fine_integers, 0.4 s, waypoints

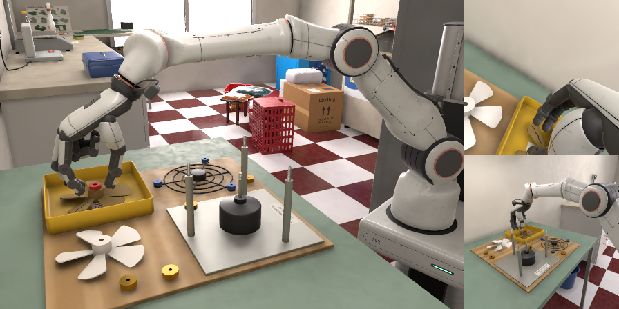R 729 -428 905, 1 0 -100, 89 -46 1, 38, tips 21 37 176, 34 96 178, 9 96 178, -14 58 90, -31 56 82. Base. Camera 1065 312 1272, -65 -66 -37, -71 70 0
72940,-42818,90488,26806,16325,158,3761,2097,3738,17642,3391,9615,17815,918,9642,17826,-1396,5787,9044,-3060,5644,8244,0,0,0

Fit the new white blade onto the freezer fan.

79043,-29429,89886,25836,17878,79,3784,2125,3765,17645,3390,9623,17813,916,9650,17823,-1393,5691,9337,-2960,5544,8410,11,-16,-4
